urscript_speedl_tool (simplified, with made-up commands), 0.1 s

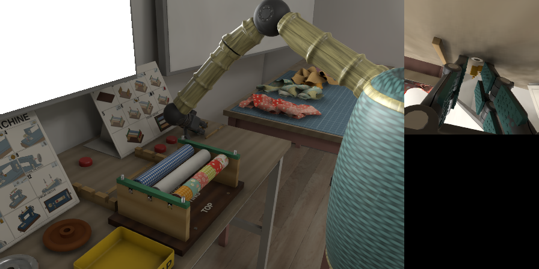R 16 623 1450, 41 54 74, -87 0 49, 22. Base. Camera 1394, 2 41 91, 100 -4 0

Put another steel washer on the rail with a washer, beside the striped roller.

speedl(in_tool([0.008, -0.001, 0.005, 0.00, 0.00, 0.00]), a=5)
rq_move(227)
set_base([0.000, 0.000, 0.00])
